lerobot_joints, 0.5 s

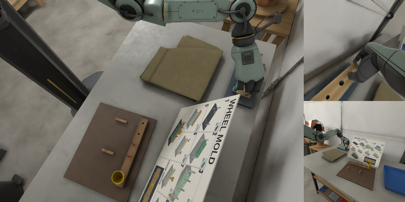R joints 47 54 45 -35 -77 83, 542 -662 95, 20 -17 -96, -56 -83 3, 23, tips 19 26 148, 20 85 150, 8 52 90, -13 48 79. Torso joints 588. Base. Camera 120 -783 714, 13 39 -91, 85 -52 -10
{"j1.pos": 47.4, "j2.pos": 53.8, "j3.pos": 44.8, "j4.pos": -35.4, "j5.pos": -76.6, "j6.pos": 83.1, "grip.pos": 20, "thumb_x.pos": 19.2, "thumb_y.pos": 26.4, "thumb_z.pos": 148.4, "index_x.pos": 20.0, "index_y.pos": 85.3, "index_z.pos": 149.6, "middle_x.pos": 7.8, "middle_y.pos": 52.3, "middle_z.pos": 89.6, "ring_x.pos": -13.4, "ring_y.pos": 48.4, "ring_z.pos": 79.5, "t1.pos": 587.7, "forward.pos": 0.0, "left.pos": 0.0, "turn_left.pos": 0.0}

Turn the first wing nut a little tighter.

{"j1.pos": 48.2, "j2.pos": 47.6, "j3.pos": 57.4, "j4.pos": -34.4, "j5.pos": -81.3, "j6.pos": 78.7, "grip.pos": 20, "thumb_x.pos": 19.4, "thumb_y.pos": 26.2, "thumb_z.pos": 148.2, "index_x.pos": 19.8, "index_y.pos": 85.5, "index_z.pos": 149.6, "middle_x.pos": 7.5, "middle_y.pos": 52.5, "middle_z.pos": 89.0, "ring_x.pos": -13.4, "ring_y.pos": 48.4, "ring_z.pos": 79.6, "t1.pos": 587.7, "forward.pos": 0.0, "left.pos": 0.0, "turn_left.pos": 0.0}
